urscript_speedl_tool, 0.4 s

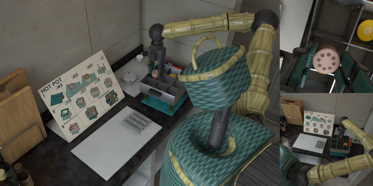R 82 940 1228, 0 100 -1, 83 -1 -56, 43. Base. Camera 1121, 0 67 74, 100 1 0

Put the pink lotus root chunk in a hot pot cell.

speedl(in_tool([0.000, -0.003, 0.016, 0.01, 0.00, 0.00]), a=5)
rq_move(178)
set_base([0.000, 0.000, 0.000])
